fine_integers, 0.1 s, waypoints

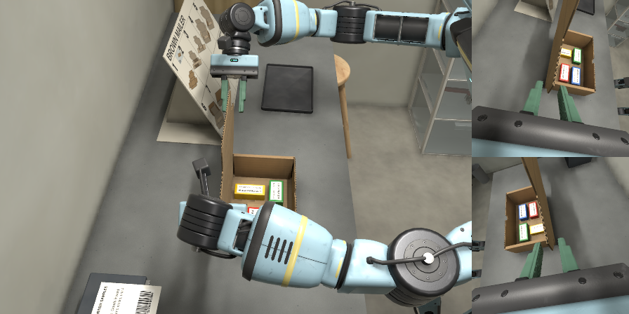R 644 -192 171, 4 70 -71, 100 -7 -2, 28. L 667 145 172, -7 -71 -70, -100 8 2, 28. Base. Camera 638 799 901, 0 -74 -67, -100 0 1
64370,-19186,17103,-18374,-16968,-7320,2775,66728,14469,17209,16814,-17999,6745,2765,0,0,0

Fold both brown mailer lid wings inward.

64508,-17807,15808,-18377,-16964,-7327,2775,66683,13184,15970,16814,-18002,6761,2765,4,-11,0
